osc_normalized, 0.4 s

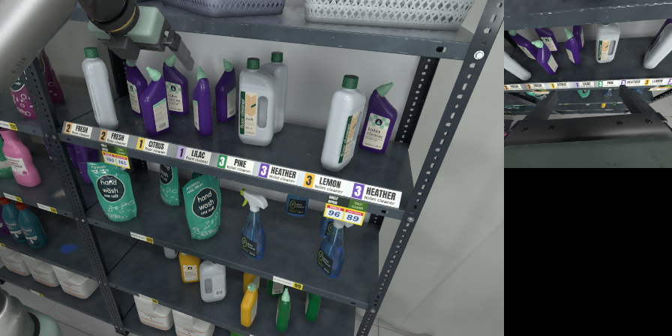R 367 -321 1090, 74 4 -67, 5 -100 0, 110. Base. Camera -140 -681 1240, 80 27 -54, 34 -94 3

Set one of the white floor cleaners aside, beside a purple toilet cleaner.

[0.002, 0.001, 0.131, 0.000, 0.000, 0.000, -1.00, 0.000, 0.000, 0.000]
